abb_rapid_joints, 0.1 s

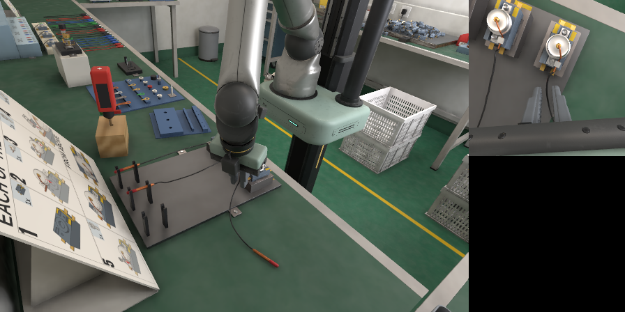R joints -13 42 24 102 -18 54 18, 441 244 56, -22 -12 -97, -47 88 0, 14. Torso joints 465. Base. Camera 772 632 503, -50 -63 -60, -82 57 8
MoveAbsJ [-13.0,42.4,24.0,102.1,-18.1,54.3,18.2], vmax, fine, tool0;
g_MoveTo 13.9;
Set_torso [465.0];
Set_base [0.0,0.0,0.0];

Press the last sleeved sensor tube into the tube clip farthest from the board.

MoveAbsJ [-13.0,42.5,23.9,102.1,-18.2,54.1,18.2], vmax, fine, tool0;
